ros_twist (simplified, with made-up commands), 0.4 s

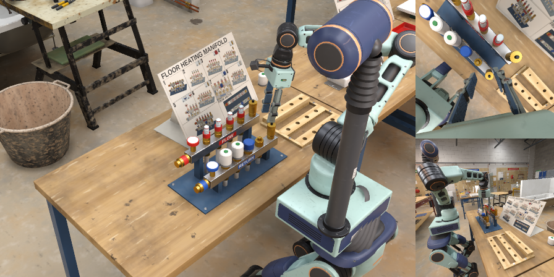R 351 -82 207, 7 12 -99, 87 -50 0, 48. Base. Camera -570 1080 1253, 57 -54 -62, -69 -72 0

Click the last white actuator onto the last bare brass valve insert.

twist: {linear: {x: 0.000, y: 0.000, z: 0.000}, angular: {x: 0.00, y: 0.00, z: 0.00}}
gripper: {position: 0.048}
cmd_vel: {linear: {x: 0.004, y: -0.153}, angular: {z: 0.000}}
